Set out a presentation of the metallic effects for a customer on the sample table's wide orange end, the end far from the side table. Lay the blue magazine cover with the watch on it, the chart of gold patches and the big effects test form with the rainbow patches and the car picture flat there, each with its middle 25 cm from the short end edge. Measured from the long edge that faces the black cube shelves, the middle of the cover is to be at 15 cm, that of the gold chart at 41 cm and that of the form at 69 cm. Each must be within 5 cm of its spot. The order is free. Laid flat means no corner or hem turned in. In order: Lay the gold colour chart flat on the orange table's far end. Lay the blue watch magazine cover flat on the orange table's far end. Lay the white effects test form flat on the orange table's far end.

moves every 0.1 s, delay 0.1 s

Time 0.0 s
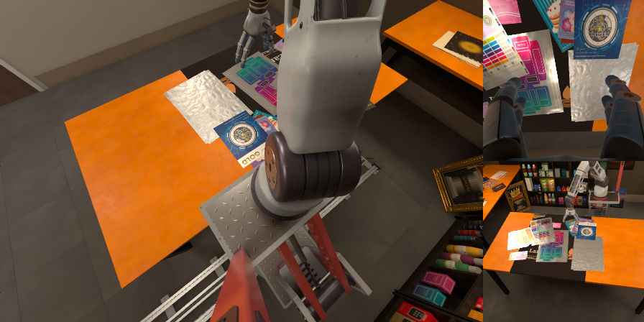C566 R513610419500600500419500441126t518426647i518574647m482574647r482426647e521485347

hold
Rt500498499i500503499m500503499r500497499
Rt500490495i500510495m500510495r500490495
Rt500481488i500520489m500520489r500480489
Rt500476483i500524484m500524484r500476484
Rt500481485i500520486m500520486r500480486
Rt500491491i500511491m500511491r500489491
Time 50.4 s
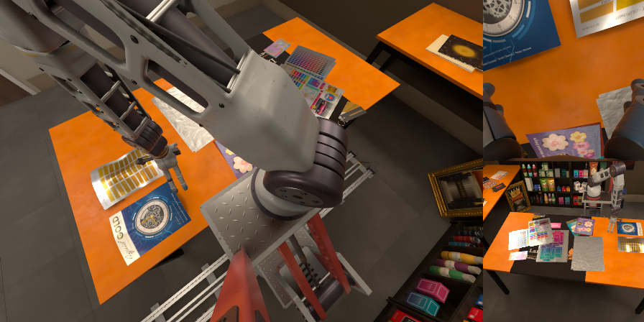C566 R435658318500600500467500594126t519399627i518601629m482601630r482397629e451502311

R533500550500508500500
R534500550500508500500
R535499549500508500500
R536499548500508500500
R537499548500508500500
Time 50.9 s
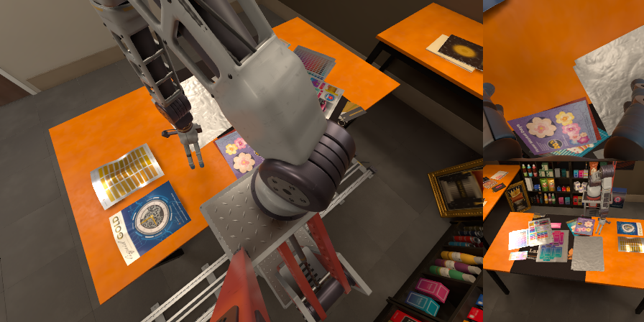C566 R450658340500600500478500598126t519399627i518601629m482601630r482397629e461502329

R538500547500508500500
R539500547500508500500
R540500545500508500500
R540500545500508499500
R541500544501508499500
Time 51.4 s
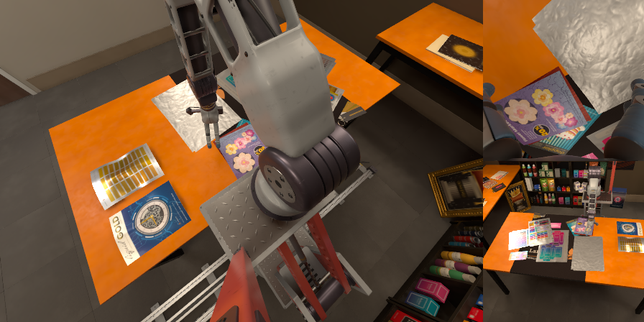C566 R470658364499600499492501600126t519399627i518601629m482601630r482397629e479502347

R542500544501507500500
R543499543501508500500
R543500542500508500500
R544500541500508499500
R545500541500508499500
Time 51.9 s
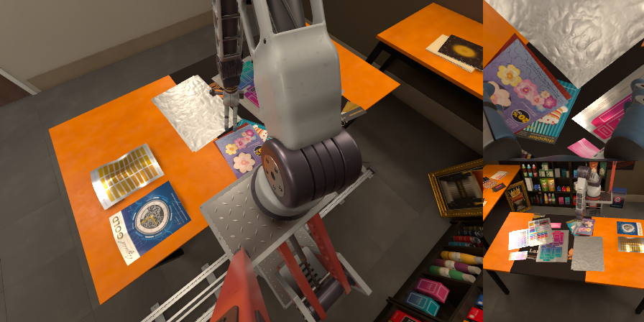C566 R493658388500600500507500600126t519399627i518601629m482601630r482397629e502504361

R545500540501508499500
R546500539501507500500
R547500538500507500500
R548500537500508500500
R548500536500508499500
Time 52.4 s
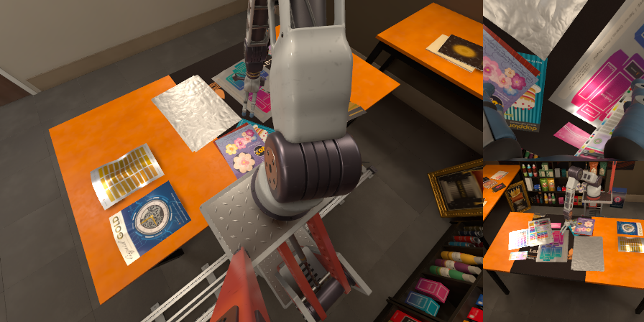C566 R517658407499600500520501598126t519399627i518601629m482601630r482397629e520509368

R549499535501508499500
R550500535501508500500
R550499533500508500500
R551500532500508500500
R551500532500508499500
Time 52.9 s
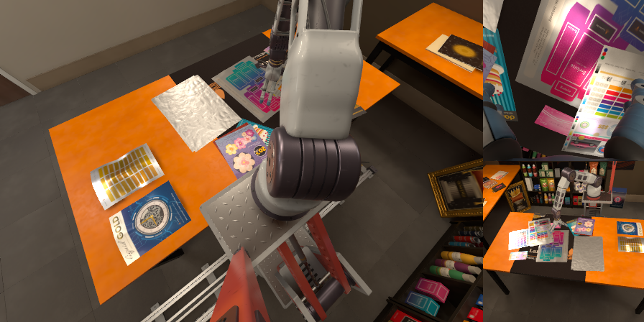C566 R539658423499600499532501595126t519399627i518601629m482601630r482397629e533514371

R553500531501508499500
R553500530501508499500
R554499528501508500500
R554500527500507500500
R554500526500507500500
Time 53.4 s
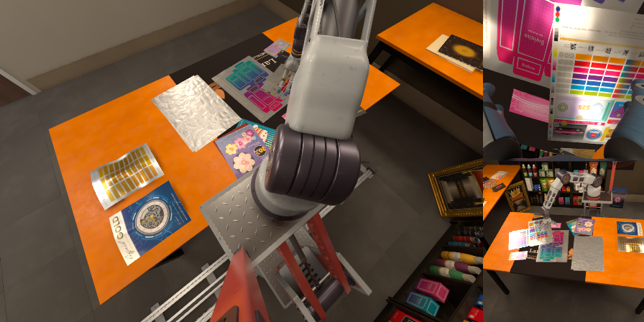C566 R568657439500600500546500589126t519399627i518601629m482601630r482397629e552526375

R552500524500507499500
R547500520501507499500
R540500517501506500500
R529500512500504500500
hold
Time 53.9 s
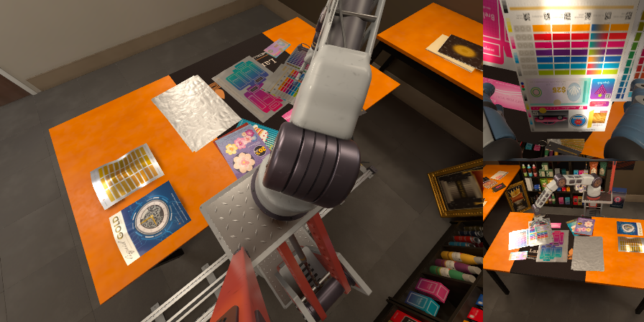C566 R589657448499600500555500583126t519399627i518601629m482601630r482397629e562537376

R503500501
hold
hold
R501515500
R503531500500501500500
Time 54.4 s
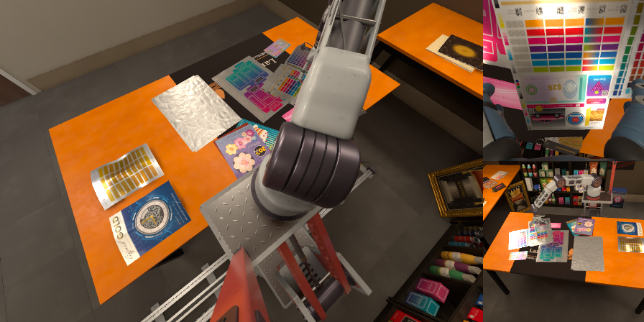C566 R591659449500600500555500583126t519399627i518601629m482601630r482397629e564541377

R504544499500501500500
R503543499
R501541499
R500535500
R501526501
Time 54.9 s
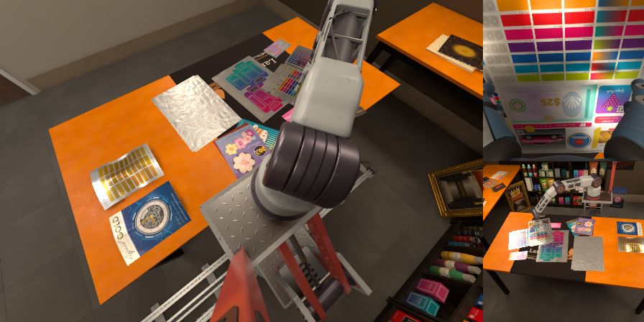C566 R592679448500600500556500583126t519399627i518601629m482601630r482397629e565558379

R500519500
R500510500
R500504500i500501499
Rm500502499
hold
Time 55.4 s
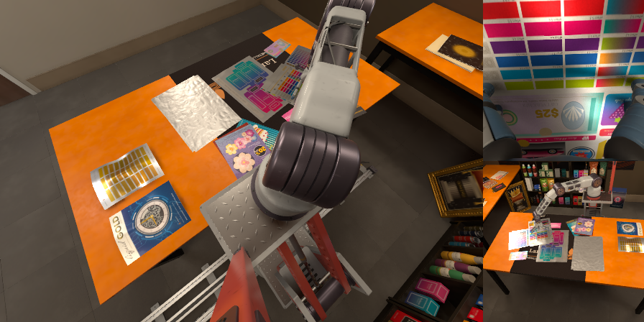C566 R592683449500600501556499583126t519398627i518601629m482603628r482397628e566561380

Ri500502499m500502499r500501501
Rt500504503i500496502m500495503r500505503
Rt500508506i500491505m500491505r500509505
Rt500511509i500487508m500487508r500513508
Rt500512509i500501499m500487508r500502501
Rt500512510m500487509r500498499
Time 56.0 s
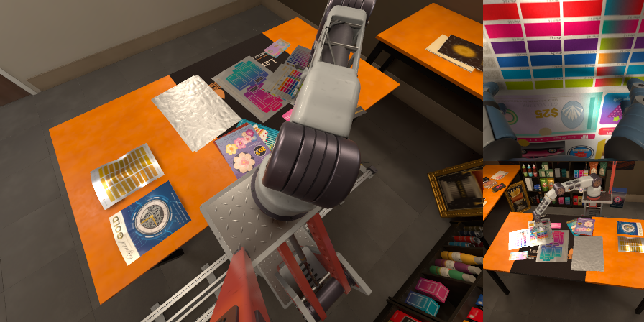C566 R592683449500600500556500583126t519403631i518597632m482596632r482402631e566561380

Rt500511508
Rt500508505i500491506m500492505r500509506
Rt500514508i500480512m500482510r500520512
Rt500520510i500472514m500473513r500527514
hold
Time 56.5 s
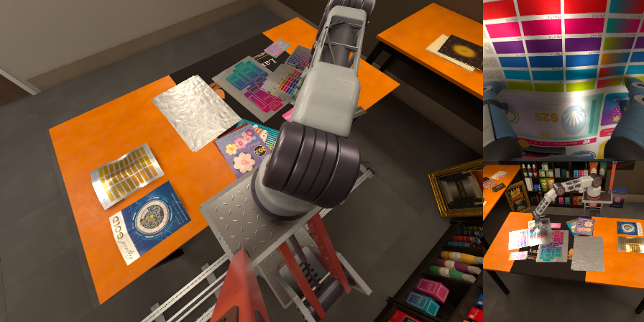C566 R592682449500600500556500583126t519406633i518594634m482594634r482405634e566561380

R499509498t500518509i500476511m500475511r500524511
R499509497t500517508i500477509m500476509r500524509
R498508497i500478508r500523508
R498508497t500515506i500479507m500479507r500521507
R499508497t500516508i500477508m500477508r500523509
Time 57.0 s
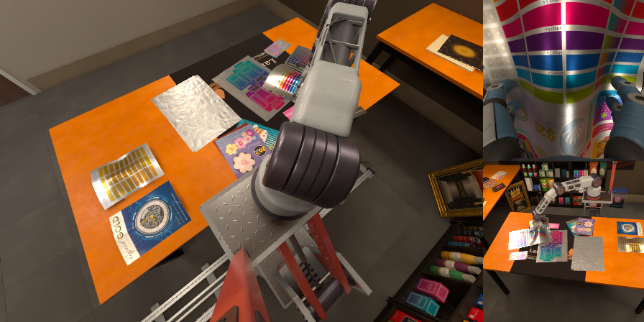C566 R593680450500600501556499583126t518420641i518577642m482577642r482421641e566559379

R499508497t500522509i500472509m500472509r500529510
R499507496t500517508i500481508m500481508r500520509
R499508496t500512505i500489505m500489505r500513506
R499509497t500506503i500496503m500495503r500506504
R499508497t500504501i500499501m500498502r500503502
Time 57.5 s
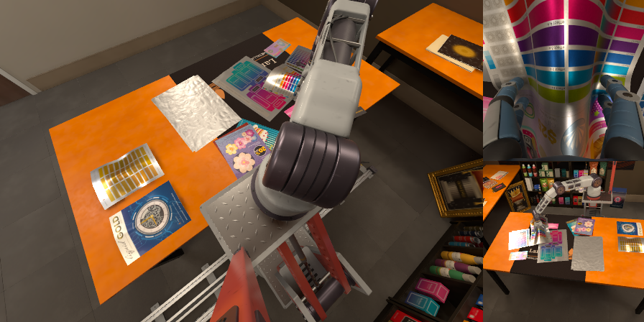C566 R592679449500600500556500583120t518430648i518566649m482567648r482431648e566558379

R499507497m500498500
R499506497t500502500i500501500m500499500r500501501
R500505498i500501500m500499500r500501500
R500503498i500500499r500501500
Rt500502500i500500499m500498501r500501500
Rt500501500m500498501r500501500
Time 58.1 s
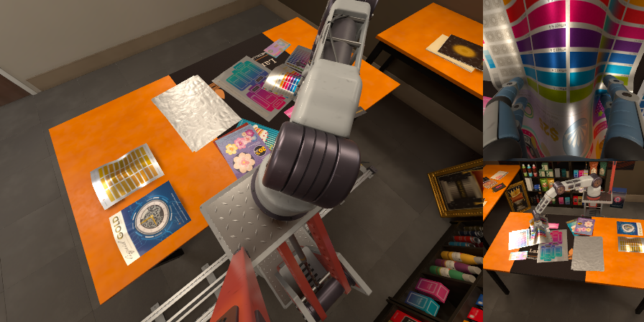C566 R592678449500600500556500583125t518430647i518571647m482572647r482428647e565557379

Rm500498500
Ri500498501
Rr500502501
Rm500498501
Rr500502501
Rt500502501i500497501m500498501r500502501
Rt500500501i500498501m500499501r500501501
R500501500t500499501i500499501m500500501
Rt500499501i500499501m500500501r500501501
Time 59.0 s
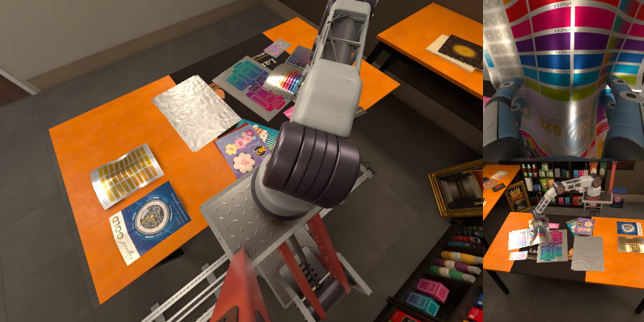C566 R592679449500600500556500583126t518427646i518575646m482574646r482425646e566557379

Rr500503501
R499502500i500496502
Ri500495502m500497501r500505501
Rt500503501m500496502r500505502
Ri500494502m500495501r500506502
Rt500504501i500494503
Rt500504501i500493503r500506503
R500502499i500495502m500497501r500503501
Rt500506502i500491503m500492503r500508503
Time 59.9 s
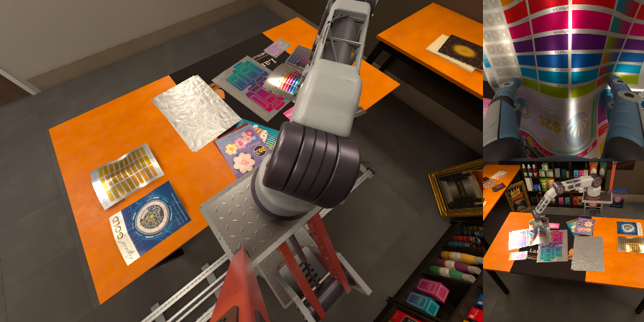C566 R592679449500600500556500583126t518426647i518576646m482575646r482425646e565557379

Rt500510503i500485505m500486505r500514505
R500501499t500514504i500478506m500479506r500521506
R499500499t500513503i500479505m500480505
R499501499t500511502r500516504
R499502499t500508501i500487502m500488502r500513503
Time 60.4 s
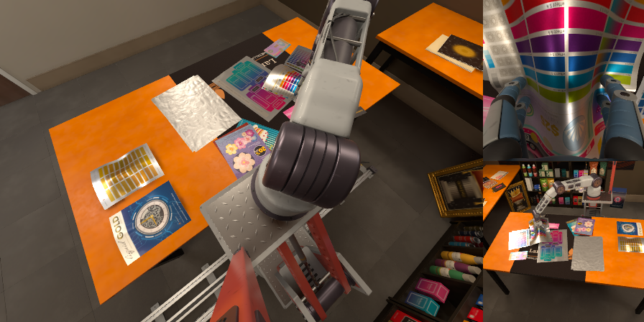C566 R592678449500600500556500583113t518435649i518564650m482563650r482435649e565556379

R500501499t500507500i500489501m500490501r500513502
R500501499t500506500i500489500m500490500r500513501
R500500499t500507500i500489500m500490500r500513501
R500500500t500507499i500490499m500490499r500513499
R500499500t500507499i500490499m500491499r500514499
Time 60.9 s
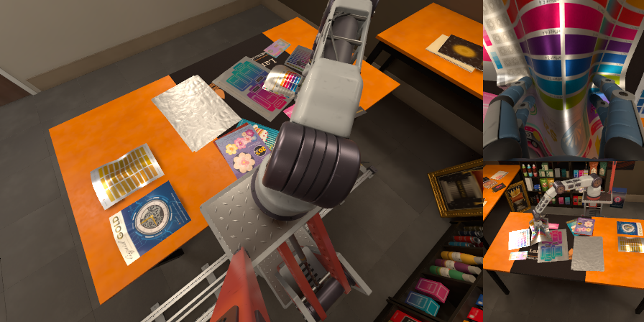C566 R592677449500600500556500583094t518443649i518554650m482553651r482442650e565556379

R499499499t500507499i500490499m500491499r500514499
R499498499t500508499i500489498m500490498r500514499
R500498500i500491498m500492498r500511499
R500497500t500504499i500495498m500496498r500507498
R500497500t500503499r500506498
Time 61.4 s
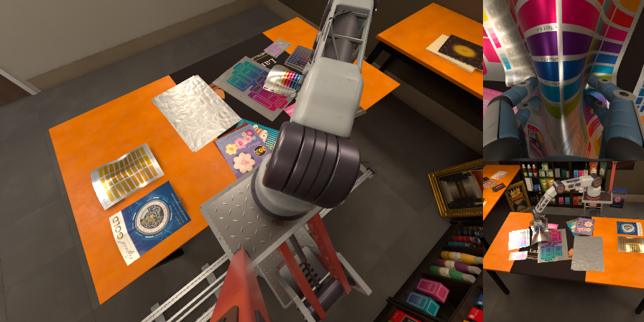C566 R592676449500600500556500583074t518454648i518544648m482543648r482452649e565555379

R500497500
R500499500t500502499
Rt500502500
Rr500504500
Ri500498499m500498499
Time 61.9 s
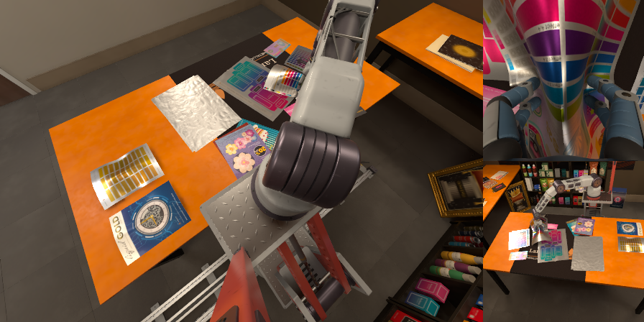C566 R592675449500600500556500583073t518457647i518545646m482544646r482453647e565554379

Rr500503500
R500500500i500498500m500499500
R500498500
R500497500t500501500i500498500
R500496499r500503500
R500496499m500498500
R500495500
R500495500
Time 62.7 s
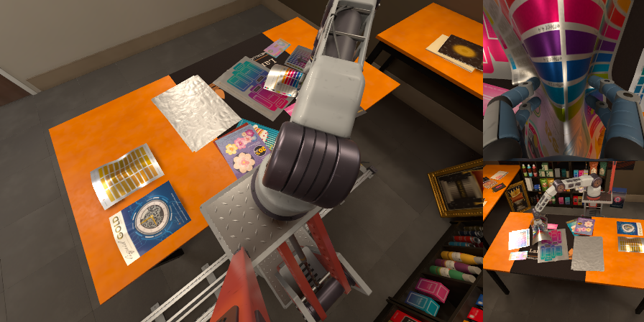C566 R592673448500600500556500583074t518456647i518546646m482545647r482453647e565552378

R500494500
R500492500
R500491500
R500490500
R500489500
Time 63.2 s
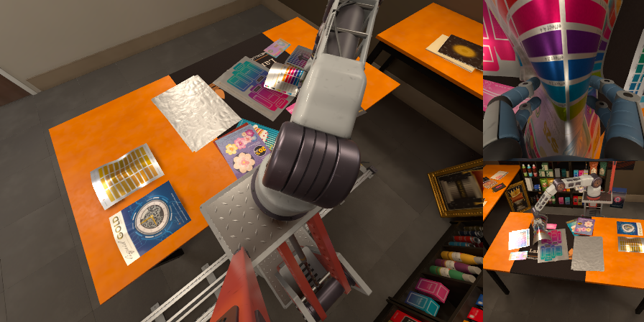C566 R592669448500600500556500583073t518456647i518546646m482545647r482453647e565548378

R500485500
R500479500
R500472500
R500465501
R500460500
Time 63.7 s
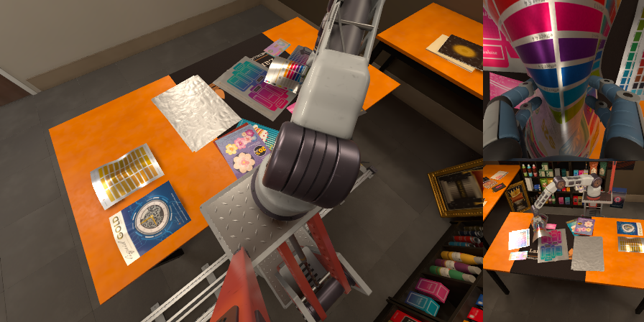C566 R592659448500600500556500583073t518456647i518546646m482544647r482455647e564539376

R500455500
R500451500
R500450500
R500453500
R500460500
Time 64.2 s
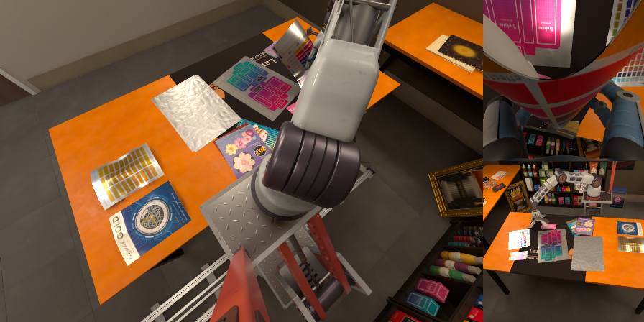C566 R592638448500600500556500583073t518456647i518546646m482544647r482455647e563527372

R500471500
R500485500
Rt500496500i500502500m500503500r500498500
Rt500493500i500506500m500506500r500495500
Rt500490500i500510500m500510500r500491500
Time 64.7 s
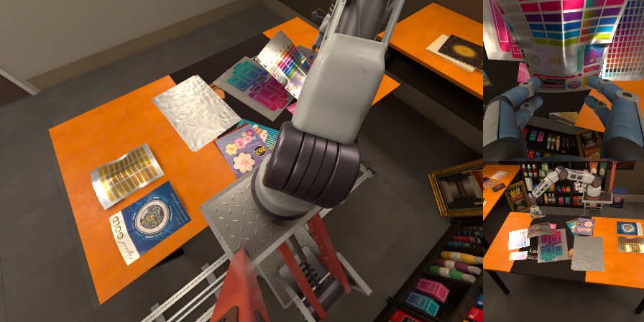C566 R592626448500600500556500583073t518455647i518545646m482545647r482455647e562520369

Rt500489500i500511500m500511500r500489500
Rt500496500i500501500m500500499r500499500
R500510500i500501500m500500499r500500499
R500524500t500499500i500502500m500502500r500498500
R500540500t500494500i500507500m500508500r500492500
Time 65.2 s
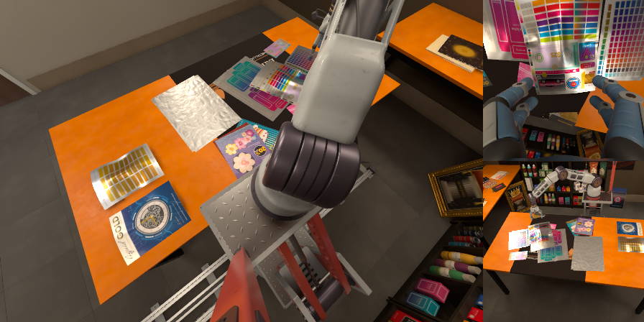C566 R592628448500600500556500583091t518446647i518553647m482552646r482448646e562523370

R500548500t500491500i500510500m500511500r500490500
R500549500t500490500i500511500m500511500r500489500
R500545500t500490500i500511500m500512500r500489500
R500537500t501491500i500511500m500511500r500489500
R500530500t501491499i500511498m500511498r500489498
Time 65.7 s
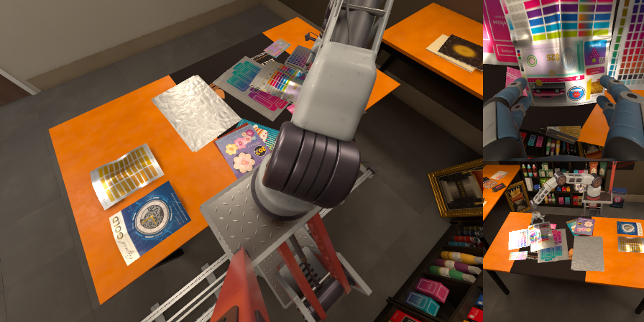C566 R592648448500600500556500583117t518434647i518566647m482566647r482434647e564534374

R500518500t500489496i500511496m500510496r500489496
R500508501t500488494i500511494m500511494r500489494
Rt500486492i500511493m500511493r500489493
Rt500488492i500511492m500512492r500488492
Rt500488491i500512492m500512492r500488492
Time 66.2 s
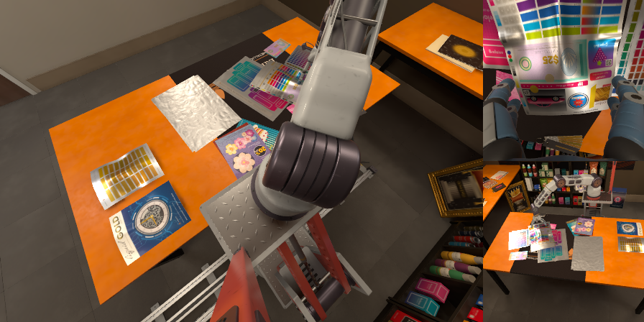C566 R592657449500600500556500583126t518416641i518583641m482583641r482417641e564540376

Rt500490491i500513492m500513492r500487492
Rt500490491i500513492m500512492r500488492
hold
Rt500497497
hold
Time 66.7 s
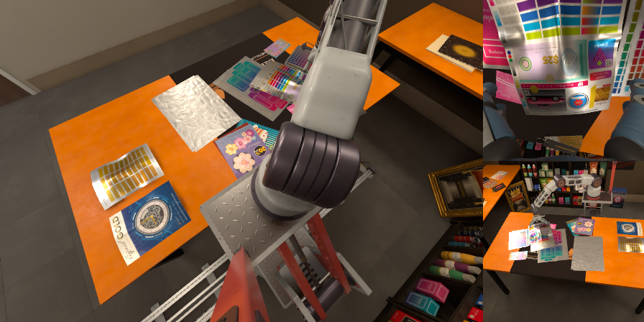C566 R592657449500600500556500583126t519400628i518601630m482600630r482399630e564540376

Rr500499499
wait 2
R487501508500499500500
R473503517500498500500
R462512523500497500500
R464521523500497500500
R473533517
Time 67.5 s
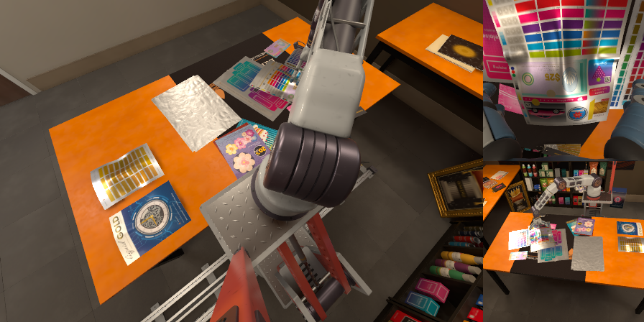C566 R582660455500600500554500584126t519400627i518602629m482600630r482399629e559543379

R485540510501499500500
R496541503501499500500
R499536501
R500527500
R500520500
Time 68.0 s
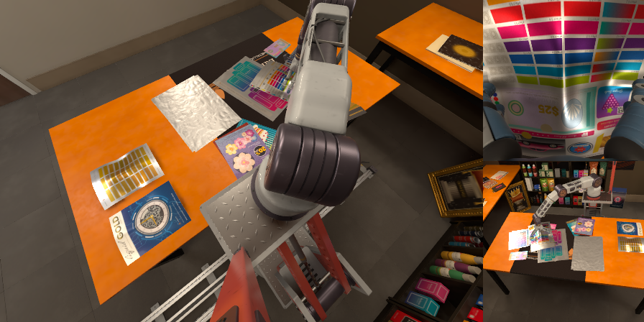C566 R576679458500600500552500585126t519400627i518602629m482600630r482399629e555563383

R500511500
hold
hold
R500501500
R500502500
R500503500
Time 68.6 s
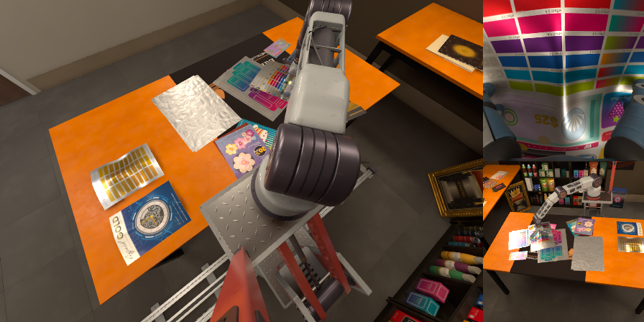C566 R576682459500600500552500585126t519400627i518602629m482600630r482399629e555566383

hold
hold
hold
R500501500
R500503500
hold
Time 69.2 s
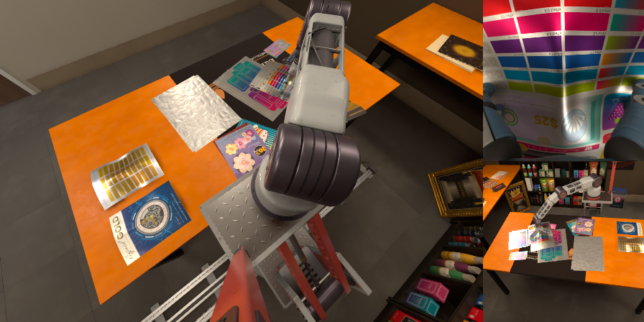C566 R576683459500600500552500585126t519399627i518602629m482600630r482399629e555567383

Rt500499500r500498499
Rm500502499
Rm500503498r500499499
hold
Rt499500500
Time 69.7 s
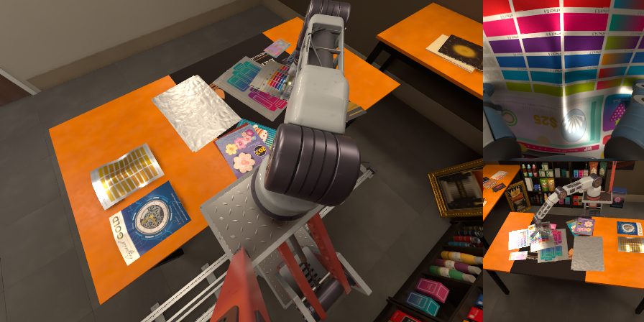C566 R576683458500600500552500585126t519398627i518603629m482603628r482397628e555567383

Rt500504503i500496503m500495503r500505503
Rt500508506i500492505m500491506r500508505
Rt500511509i500488507m500488507r500511507
Rt500511509i500488508m500488508r500513508
Rt500512509i500487509m500487509r500513509
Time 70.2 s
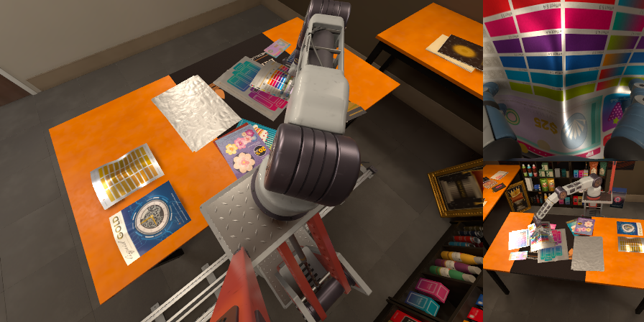C566 R576682459500600500552500585126t518404632i518596632m482596633r482403632e555567383

Rt500513509i500488508m500488508r500512508
Rt500508505i500490506m500490506r500511507
Rt500503501m500493504r500509505
Ri500492505m500491505
Ri500491505m500492505r500508505
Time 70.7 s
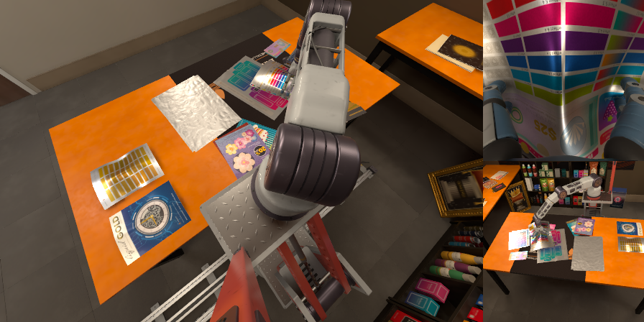C566 R576681459500600500552500585126t518408636i518591637m482590637r482408636e555566383

Rt500501501
Rt500501501
Ri500492505
Rr500508505
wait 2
Rt500506503i500490505m500490505r500501500
Rt500514507i500477509m500477509r500512506
Rt500522510i500464512m500464512r500525511
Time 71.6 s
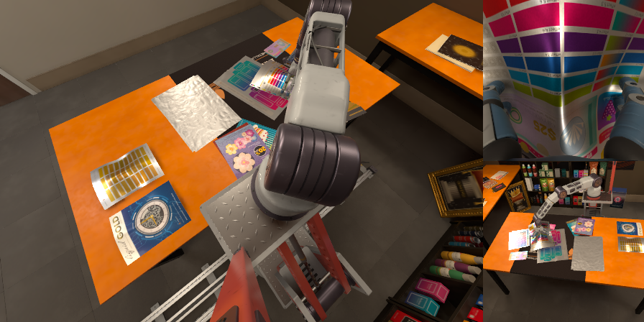C566 R576681459500600501552499585126t518408635i518589638m482588638r482407635e555566383

Rt500523511i500461512m500461512r500529513
Rt500521508i500466509m500466509r500526510
R498513496t500521509i500470508m500469508r500526509
R498514495t500513506i500483505m500482505r500515505
R498514495t500510506i500489504m500488504r500510505
